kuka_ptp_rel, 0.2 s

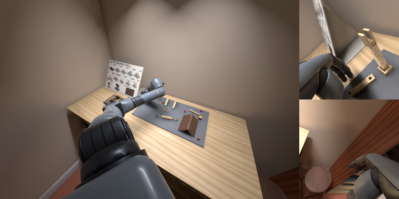R joints 38 75 -10 126 69 -93 48, 540 -275 1139, 0 0 -100, 100 0 0, 96, tips 17 -13 122, 29 106 123, 6 107 125, -18 107 121. L joints 4 60 -1 81 24 -97 103, 425 688 845, 0 0 -100, 35 -94 0, 46, tips 17 -14 124, 26 -76 125, 6 -77 125, -13 -41 66. Torso joints 634. Base. Head 60 39. Camera 93 74 1400, 39 67 -63, 87 -50 0

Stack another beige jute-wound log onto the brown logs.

L: PTP_REL {A1 0.18, A2 -0.85, A3 -0.91, A4 -1.44, A5 -0.66, A6 1.54, A7 0.34}
L: GRIP(32.6)
L: SET_thumb({thumb_x 0.0, thumb_y -6.8, thumb_z 0.1})
L: SET_index({index_x -0.7, index_y 2.3, index_z -0.1})
L: SET_middle({middle_x 0.0, middle_y 0.3, middle_z 0.1})
